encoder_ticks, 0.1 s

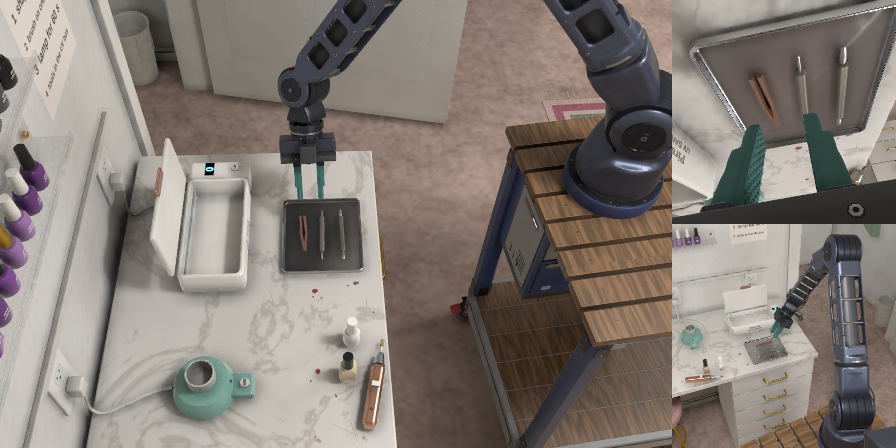R joints 22 35 11 112 35 44 -126, 790 -118 81, 4 51 -86, -100 8 0, 31. Camera 872 789 1198, -9 -59 -80, -99 15 0
2303,2450,2178,3323,2450,2545,610,31

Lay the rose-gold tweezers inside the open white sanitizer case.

2308,2482,2193,3300,2463,2541,594,31
